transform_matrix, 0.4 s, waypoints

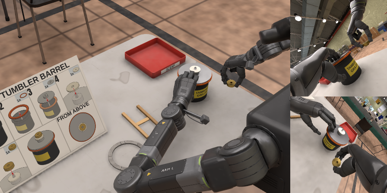R 422 -213 95, 0 0 -100, 98 21 0, 26, tips 15 25 124, 25 67 126, 6 65 125, -10 42 56, -22 41 51. L 501 -82 85, 40 -69 -60, -29 53 -80, 60, tips 15 -9 125, 21 -84 125, 4 -85 125, -12 -85 122, -27 -87 109. Base. Camera -256 828 1062, 56 -50 -66, -66 -75 1
right matrix: -0.206 0.978 0.002 0.422 0.978 0.206 -0.002 -0.213 -0.002 0.002 -1.000 0.095; gripper: 0.026; thumb: 0.015 0.025 0.124; index: 0.025 0.067 0.126; middle: 0.006 0.065 0.125; ring: -0.010 0.042 0.056; little: -0.022 0.041 0.051
left matrix: -0.867 -0.290 0.405 0.501 -0.498 0.530 -0.686 -0.082 -0.016 -0.797 -0.604 0.085; gripper: 0.060; thumb: 0.015 -0.009 0.125; index: 0.021 -0.084 0.125; middle: 0.004 -0.085 0.125; ring: -0.012 -0.085 0.122; little: -0.027 -0.087 0.109
base: 0.000 0.000 0.000

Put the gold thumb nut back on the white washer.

right matrix: -0.460 0.888 0.001 0.456 0.888 0.460 0.000 -0.190 -0.001 0.000 -1.000 0.165; gripper: 0.012; thumb: 0.016 0.037 0.121; index: 0.023 0.058 0.124; middle: 0.006 0.061 0.124; ring: -0.011 0.042 0.056; little: -0.021 0.041 0.052
left matrix: -0.867 -0.325 0.379 0.501 -0.499 0.555 -0.665 -0.082 0.006 -0.766 -0.643 0.065; gripper: 0.045; index: 0.020 -0.070 0.125; middle: 0.005 -0.063 0.121; ring: -0.012 -0.085 0.121
